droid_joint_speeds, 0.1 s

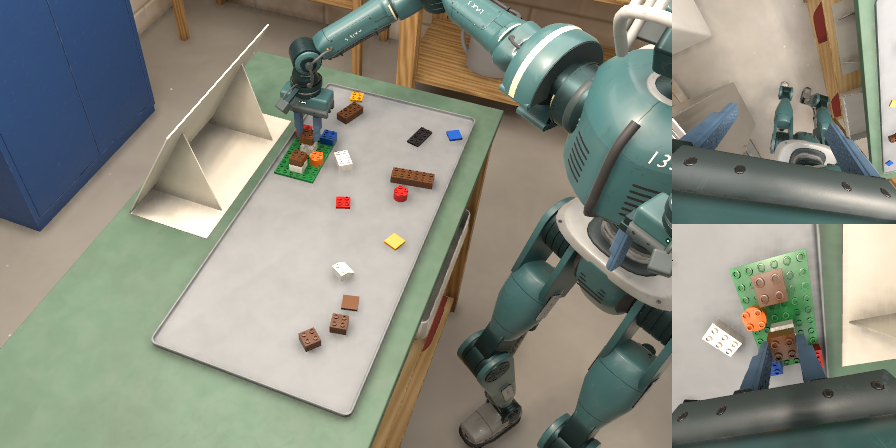R joints 51 98 -80 80 -78 63 -56, 277 -652 63, 0 0 -100, 58 -82 0, 30. L joints -19 133 56 121 -41 91 -120, 296 192 404, 0 0 -100, 0 -100 0, 110. Torso joints 451. Base. Camera 908 391 1089, -38 -56 -74, -83 56 0

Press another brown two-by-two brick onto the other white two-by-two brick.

[0.00, 0.00, 0.00, 0.00, 0.00, 0.00, 0.00, 1.00, 0.00, 0.00, 0.00, 0.00, 0.00, 0.00, 0.00, 0.00, 0.000, 0.000, 0.000, 0.00]
